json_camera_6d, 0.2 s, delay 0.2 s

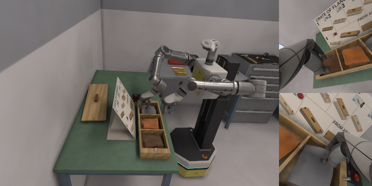R 38 117 1401, -7 86 51, -100 -4 -7, 8, tips 16 33 134, 16 68 135, 7 46 79, -11 43 69. L 172 122 1104, -7 86 50, 96 -8 26, 14, tips 15 -29 134, 16 -72 135, 7 -47 80, -11 -43 71. Base. Camera 866, 7 -86 -51
{"right": {"position": [0.038, 0.117, 1.401], "rotation": [0.037, 0.511, -0.859, -0.997, -0.045, -0.070], "gripper": 0.008, "thumb": [0.016, 0.033, 0.134], "index": [0.016, 0.068, 0.135], "middle": [0.007, 0.046, 0.079], "ring": [-0.011, 0.043, 0.069]}, "left": {"position": [0.172, 0.122, 1.104], "rotation": [-0.264, -0.501, 0.824, 0.962, -0.076, 0.262], "gripper": 0.014, "thumb": [0.015, -0.029, 0.134], "index": [0.016, -0.072, 0.135], "middle": [0.007, -0.047, 0.080], "ring": [-0.011, -0.043, 0.071]}, "base": [0.000, 0.000, 0.000]}

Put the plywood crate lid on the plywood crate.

{"right": {"position": [0.035, 0.116, 1.400], "rotation": [0.037, 0.510, -0.859, -0.997, -0.045, -0.070], "gripper": 0.011, "thumb": [0.016, 0.031, 0.134], "index": [0.016, 0.069, 0.135], "middle": [0.007, 0.047, 0.080], "ring": [-0.011, 0.044, 0.072]}, "left": {"position": [0.172, 0.122, 1.104], "rotation": [-0.264, -0.501, 0.824, 0.962, -0.076, 0.262], "gripper": 0.014, "thumb": [0.015, -0.029, 0.134], "index": [0.016, -0.072, 0.135], "middle": [0.007, -0.047, 0.080], "ring": [-0.011, -0.043, 0.072]}, "base": [0.000, 0.000, 0.000]}
